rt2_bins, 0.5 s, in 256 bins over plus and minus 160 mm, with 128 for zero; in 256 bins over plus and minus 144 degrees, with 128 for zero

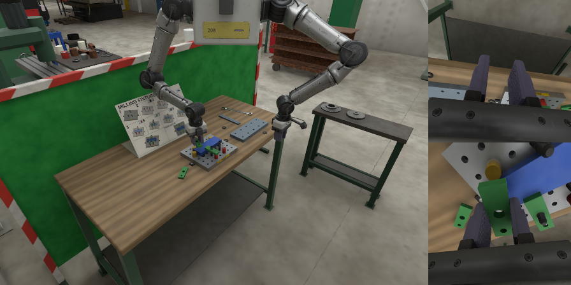R 243 -136 992, 0 0 -100, -51 86 0, 27. L 249 279 1040, 0 0 -100, 79 -62 0, 28. Base. Camera 1331 36 1739, -82 -6 -57, -7 100 -1

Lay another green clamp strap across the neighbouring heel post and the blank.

0 102 202 146 128 128 144 254 128 128 128 128 128 128 179 128 128 128
